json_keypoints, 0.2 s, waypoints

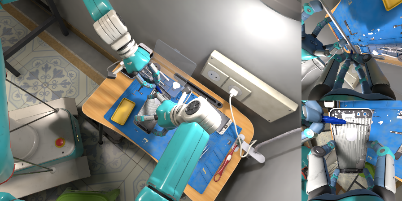R 571 -142 130, -39 41 -82, -12 -91 -40, 96, tips 0 -55 124, 53 0 124, 0 54 123, -56 0 124. L 601 -52 164, 43 -58 -69, -63 36 -69, 4, tips 0 8 123, 9 0 123, 0 -9 123, -10 0 124. Base. Camera 474 -329 785, 15 33 -93, 95 -30 5
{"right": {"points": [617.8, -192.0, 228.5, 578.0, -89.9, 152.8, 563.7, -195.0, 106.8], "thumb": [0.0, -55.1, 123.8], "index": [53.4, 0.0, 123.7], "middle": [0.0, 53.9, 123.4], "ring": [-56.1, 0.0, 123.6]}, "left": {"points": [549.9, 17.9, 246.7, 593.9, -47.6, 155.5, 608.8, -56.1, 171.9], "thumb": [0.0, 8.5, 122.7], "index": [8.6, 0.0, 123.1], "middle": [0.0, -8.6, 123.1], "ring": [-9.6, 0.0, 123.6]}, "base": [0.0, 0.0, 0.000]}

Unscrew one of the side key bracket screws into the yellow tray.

{"right": {"points": [617.8, -192.0, 228.6, 577.1, -96.7, 149.9, 564.6, -188.2, 109.9], "thumb": [0.0, -39.3, 123.6], "index": [26.4, 0.0, 120.6], "middle": [0.0, 24.9, 120.4], "ring": [-27.2, 0.0, 121.6]}, "left": {"points": [550.2, 16.5, 244.1, 595.3, -49.6, 154.2, 607.9, -56.8, 168.0], "thumb": [0.0, 0.2, 118.6], "index": [-3.7, 3.0, 116.9], "middle": [0.0, 2.6, 116.9], "ring": [3.5, 3.0, 116.4]}}
